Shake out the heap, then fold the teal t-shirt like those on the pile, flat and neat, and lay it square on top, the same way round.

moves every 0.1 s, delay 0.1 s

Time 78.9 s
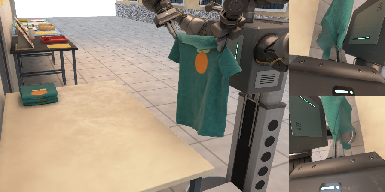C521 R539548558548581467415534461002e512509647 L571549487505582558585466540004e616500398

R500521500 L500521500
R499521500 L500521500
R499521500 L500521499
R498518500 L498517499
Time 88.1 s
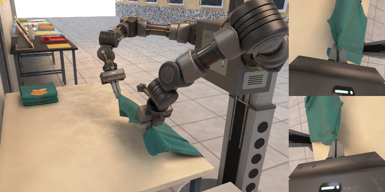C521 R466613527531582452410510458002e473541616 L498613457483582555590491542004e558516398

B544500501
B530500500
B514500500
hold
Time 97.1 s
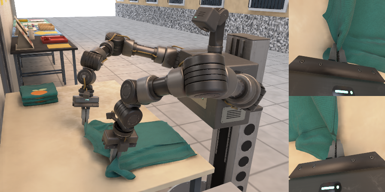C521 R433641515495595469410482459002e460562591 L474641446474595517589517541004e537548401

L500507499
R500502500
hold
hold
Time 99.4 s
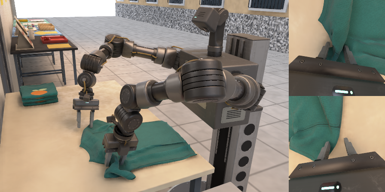C521 R433643515495595469410482459045e460563591 L474643446474595517589517541044e537549401

R500491500e500491500 L500491500e500491500
R501485500e500484500 L500484500e500485500
R501479500e500480500 L500479500e500480500
R500474500e500476500 L500474500e501476500
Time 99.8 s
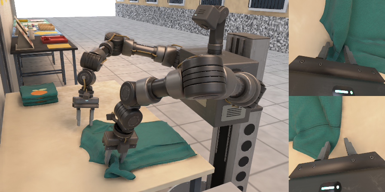C521 R433639515495595469410482459045e460557591 L474639446474595517589517541044e537544401

R500473500e500475500 L500473500e501475500
R500474500e500475500 L500474501e501475500
R500476500e500476500 L501476500e500476500
R500477500e500477500 L501478500e500477500
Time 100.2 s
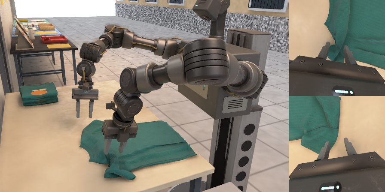C521 R433628515495595469410482459045e460547591 L474628446474595517589517541044e537534401

R500477500e500477500 L500478500e500477500
R501477500e500478500 L500478500e500478500
R500477500e500477500 L500477500e500477500
R500478501e500478500 L500477500e500477500
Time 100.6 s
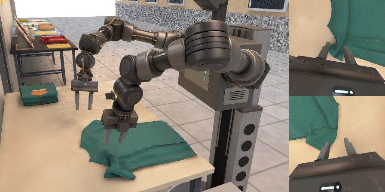C521 R433619514495595469410482459045e460537591 L474619446474595517589517541044e537524401

R500478500e500478500 L500478500e500478500
R500479500e500479500 L500479500e500479500
R500478500e500478500 L500478500e500479500
R500479500e500479500 L500479500e500479500
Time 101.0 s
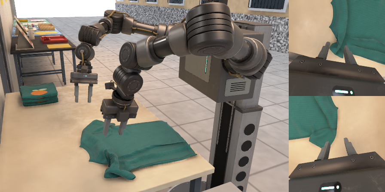C521 R433610515495595469410482459045e460529591 L474610446474595517589517541044e537515401

R501479500e500479500 L500479500e500479500
R501480500e500479500 L500480500e500479500
R500481500e500480500 L500481501e499480500
R500485500e499483499 L500485501e498483499
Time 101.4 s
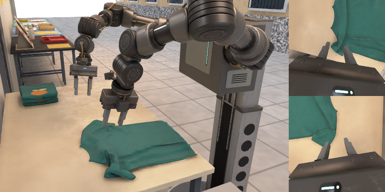C521 R433601515495595469410482459045e460520591 L474601446474595517589517541044e537507401

R500492500 L500492500e498491499
Le500497499
L500500500
hold
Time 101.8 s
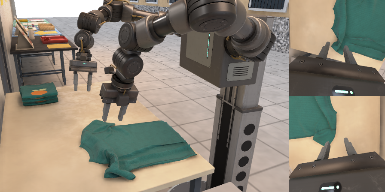C521 R433599515495595469410483459045e460518591 L474599446474595517589517541044e537505401

hold
hold
hold
L500499499
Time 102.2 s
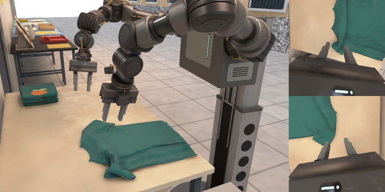C521 R433599515495595469410482459045e460518591 L474598446474595516589517541044e537505401

L501498496
L501497492500499501500
L502495489500499502500
L503494485500499502500
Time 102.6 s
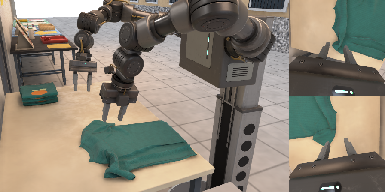C521 R433599515495595469410482459045e460518591 L474597443473595516589519542044e539504399

L504492481501499502500
L505491478501499503500e521494487
L506489475501499504500e525493486
L508489473501499504500e528495485
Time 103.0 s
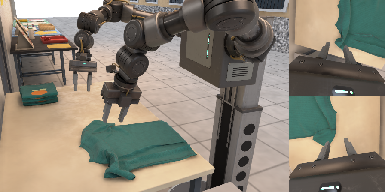C521 R433599514495595469410482459045e460518591 L476594435468593517588522543044e547502394

L510488471502498505500e532498483
L512488470502498505500e536499482
L514488469502499506500e538501482
L516488469503499507500e542504482
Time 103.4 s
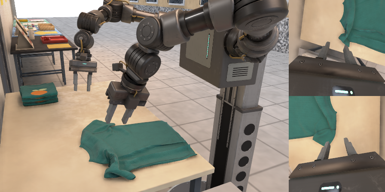C521 R433599515495595469410482459045e460518591 L481589423461590519585527546044e561502387

L516488470504499508500e545507482
L518490471504499508500e547511483
L520491475505499509500e547515485
L521492478506499510500e552520485
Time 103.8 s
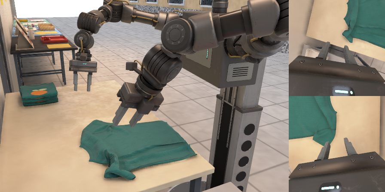C521 R433599514495595469410482459045e460518591 L488585411451584523581534549044e580506380

L520494481507500511500e551525487
L520496485507500512500e550531490
L519497489508500513500e549536493
L518500493510501514500e550542495
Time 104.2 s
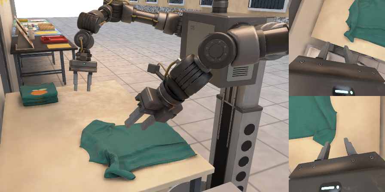C521 R433599514495595469410483459045e460518591 L496583405438572531574542553044e601518376

L515503497511501514500e541543499
L511505502511502513500e533542501
L506506508512503513500e525543503
Re500499500 L502506514512504513500e517545503
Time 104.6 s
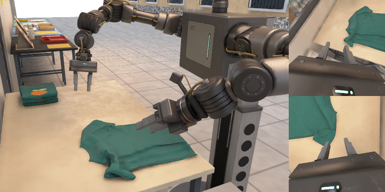C521 R433598514495595469410482459045e460518591 L501585405427553543567547558044e615536376

L497506521513505514500e509547504
L492503529513507516500e501549505
L489505534512508515500e493550506
L487508536509508512500e485546506
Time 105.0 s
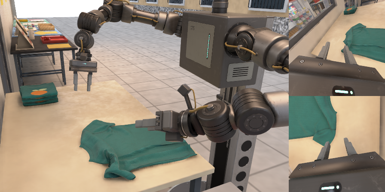C521 R433598514495595469410482459045e460517591 L499587416423528557562550560044e616555378

L484514536505509508500e478539505
L483520535502509505500e472534505
L483524536499510502500e467528505
L483526540497512501500e462524505
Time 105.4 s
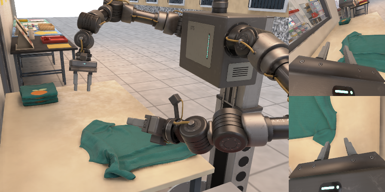C521 R433599515495595469410482459045e460517591 L492594431429519568566553554044e605570381

L482523543495513501500e458519505
L483521546494514501500e455513505
L485518547492515501500e452507505
L487516546490516502500e451501505
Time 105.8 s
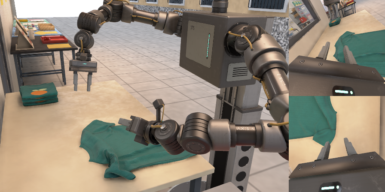C521 R433599514495595469410482459045e460517591 L484603449443524579573558536044e587576383

L490515545489517502500e449496506
L492514542488518502500e449490507
L494513537487518502500e449485508
L495513532485518503500e451481509
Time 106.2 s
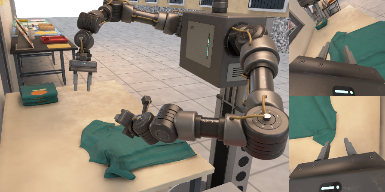C521 R433599514495595469410482459045e460517591 L481609466463536586577564507044e566573385

L497513526484517503500e453476510
L498512519483517503500e456472511
L499511512482516503500e460469511
L499511505481516503500e462466512
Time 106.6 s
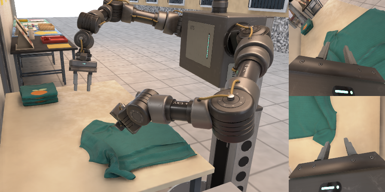C521 R433599515495595469410482459045e460517591 L480614474481554582572565474044e549563389

L498510499481515503500e465464513
L497508492481514503500e468464514
L497506486481512503500e472463513
L496504480480511502500e475463514
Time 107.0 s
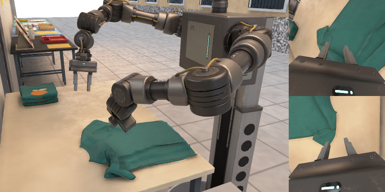C521 R433599515495595469410482459045e460517591 L478618472494573568561557444044e536548394

L495502474479510502500e478463514
L494500469478509502500e481463514
L494497465479508502500e486464513
L494494463479506501500e489467512
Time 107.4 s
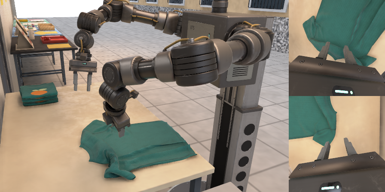C521 R433599515495595469410482459045e460517591 L476618460499590544551538423044e529534400

L495491462480505501500e490470514
R500499500 L495489463481505501500e492471513
L495487466483504501500
L496487469485503500500
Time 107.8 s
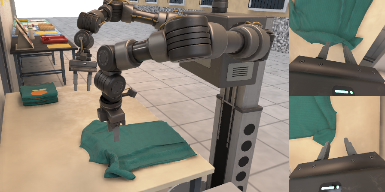C521 R433599515495595469410482459045e460518591 L474614445500598519545517412044e526522405

L497486473487503500500
L498488478489502500500
L498490483491501500500
L499492487494501500500
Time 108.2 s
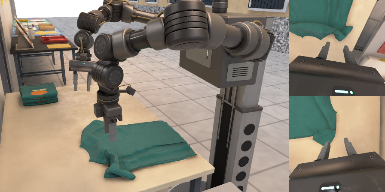C521 R433599515495595469410482459045e460518591 L473609435500600503543503410044e525516408

L499495492496501500500
L500498496
hold
hold
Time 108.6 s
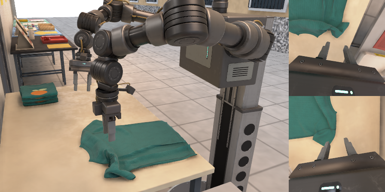C521 R433599515495595469410482459045e460518591 L473607433500600500542500409044e524515408

L499517500500500500508
L498534500500500500514
L498544499
L498543499500500500508e492525503
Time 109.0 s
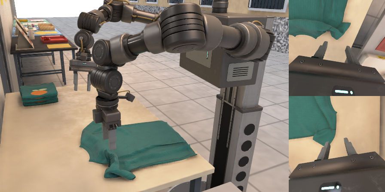C521 R433598515495595469410482459045e460517591 L472618433500600500542500409058e522522409

L498543499
L498540499
L499533499
L499524500
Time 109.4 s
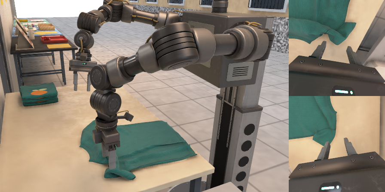C521 R433599515495595469410482459045e460517591 L472635432501600500542500409066e519532411

L500520500
L501519500
L501519500
L500517500
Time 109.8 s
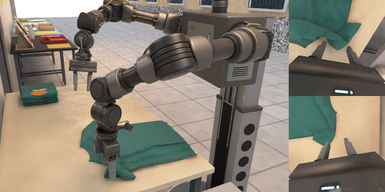C521 R433598515495595469410482459045e460517591 L472643432501600500542500409066e518538412

L500511500
L500504500
hold
hold
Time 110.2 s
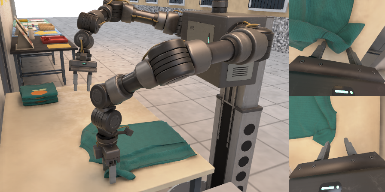C521 R433598515495595469410482459045e460517591 L472645432500600500542500409066e518540412

L500500500500500500460
L500500500500500500460
L500500500500500500460
L500500500500500500460
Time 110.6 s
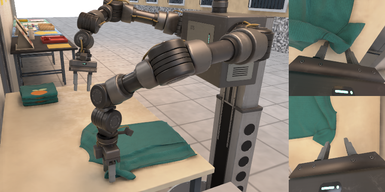C521 R433599515495595469410482459045e460517591 L472646432500600500542500409039e518540412

L500500500500500500490
L501500500500500500490
L501500500500500500490
L500500500500500500490
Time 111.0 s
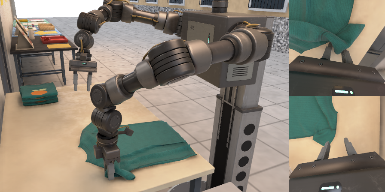C521 R433599515495595469410482459045e460517591 L472646432500600500542500409027e518540412

L500500500500500500490
L500500500500500500494
L500499500500500500494
L500499500500500500490
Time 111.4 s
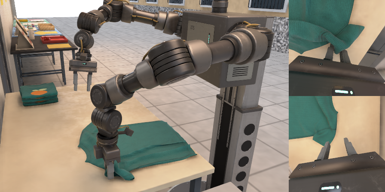C521 R433599515495595469410482459045e460517591 L472646432500600500542500409006e518540412

L500500500500500500495
hold
hold
hold
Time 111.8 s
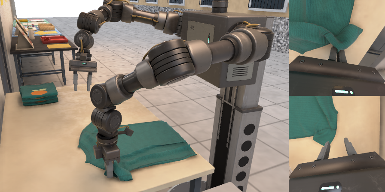C521 R433599515495595469410482459045e460517591 L472646432500600500542500409004e518540412

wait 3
L500493496
L499487491
L499483488
L499484488
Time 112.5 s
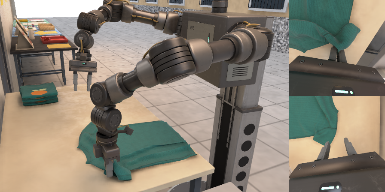C521 R433599515495595469410482459045e460517591 L471642430500600500542500409004e519538410

L499484489
L499484488
L501487485
L502490482
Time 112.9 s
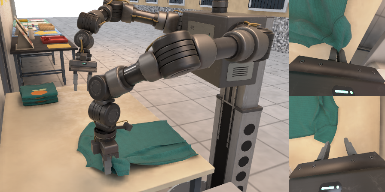C521 R433599515495595469410482459045e460517591 L471636425500600500542500409004e521534408

L503493481
L503494481
L503494481
L503494481e509501490
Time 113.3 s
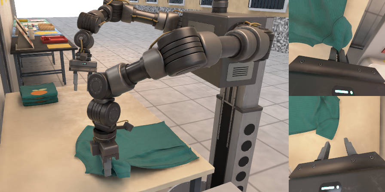C521 R433599515495595469410482459045e460517591 L472633417500600500542500409004e524532405

L504497482e509504490
L506502482e508503491
L506504482
L506505484
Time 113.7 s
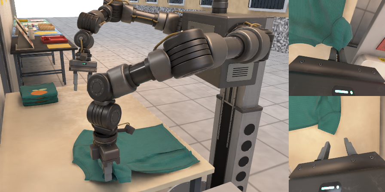C521 R433598515495595469410482459045e460517591 L474633410500600500542500409004e527533401

L504503490
L502501496
hold
hold
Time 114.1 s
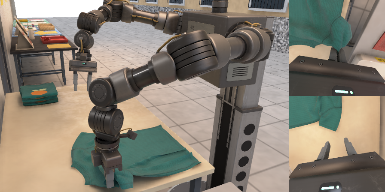C521 R433599515495595469410482459045e460517591 L476634406500600500542500409004e529533400

hold
hold
L504505502
L508510504
L511512506
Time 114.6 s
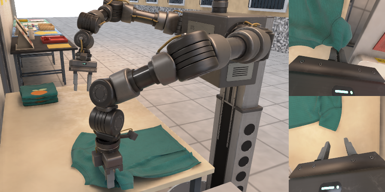C521 R433599515495595469410482459045e460517591 L477636407500600500542500409004e529534399

L511511506
L511512506
L510512505500500500540
L506508504500500500540
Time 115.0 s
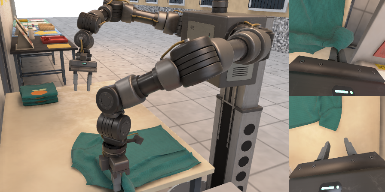C521 R433598515495595469410482459045e460517591 L481640410500600500542500409004e531537398

L502502501500500500540
L500500500500500500540
L500499500500500500530
hold
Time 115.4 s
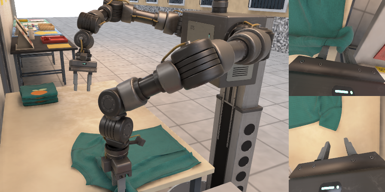C521 R433599515495595469410482459045e460517591 L482641410500600500542500409059e531538397

hold
hold
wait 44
L498484497
L497468494
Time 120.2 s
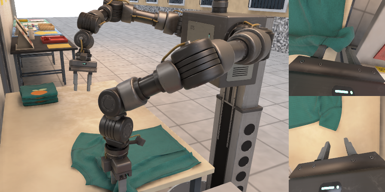C521 R433599515495595469410482459045e460517591 L482639410501600500542500409060e532536397

L495458493
L496458493
L495459493
L496462493e504474501
